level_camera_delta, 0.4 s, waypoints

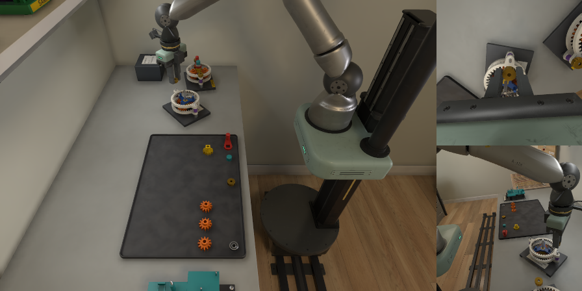R -161 540 897, 0 100 0, 58 0 82, 23. Base. Camera 662, 0 71 71, 100 -1 0

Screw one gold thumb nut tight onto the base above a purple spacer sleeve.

R497525505500494500490 B500500500
